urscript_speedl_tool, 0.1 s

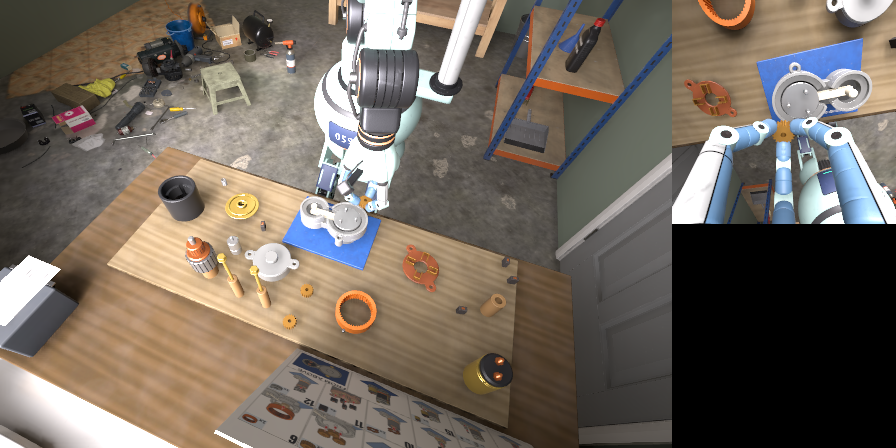R 78 496 406, 1 100 -1, -47 1 88, 18, tips 0 -18 146, 14 8 147, -15 8 146. Base. Camera 1438, 3 82 57, 100 -4 0

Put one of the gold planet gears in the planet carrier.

speedl(in_tool([0.062, 0.074, 0.006, 0.00, 0.00, 0.13]), a=5)
rq_move(249)
set_thumb([0.000, 0.000, 0.000])
set_index([0.000, 0.000, 0.000])
set_middle([0.000, 0.000, 0.000])
set_base([0.000, 0.000, 0.00])
